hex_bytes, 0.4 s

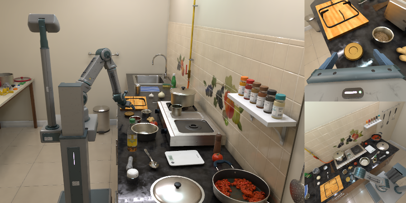R -189 771 2149, 27 64 72, 93 0 -36, 110. Base. Camera 861, 1 31 95, 100 -3 0

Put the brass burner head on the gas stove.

73F790AB583C81A7C9000800800800
